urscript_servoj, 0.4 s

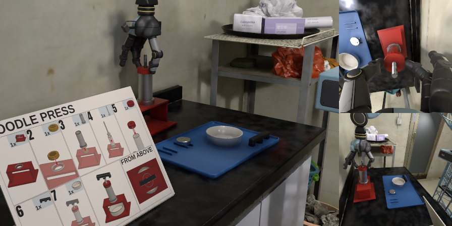R joints 4 50 9 75 -8 53 15, 880 17 235, 4 0 -100, 99 -15 4, 52, tips 0 -41 176, 30 95 177, 0 34 177, -30 94 176. Torso joints 611. Camera -167 1133 537, 61 -73 -30, -77 -64 1
servoj([0.0675, 0.8710, 0.1504, 1.3170, -0.1453, 0.9282, 0.2645])
rq_move(168)
set_thumb([0.000, -0.041, 0.176])
set_index([0.030, 0.095, 0.177])
set_middle([0.000, 0.034, 0.177])
set_ring([-0.030, 0.094, 0.176])
set_torso([0.611])

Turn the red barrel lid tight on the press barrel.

servoj([-0.0588, 0.8769, -0.0520, 1.2972, 0.0134, 0.9442, 0.9363])
rq_move(193)
set_thumb([0.000, -0.021, 0.172])
set_index([0.030, 0.094, 0.177])
set_middle([0.000, 0.010, 0.170])
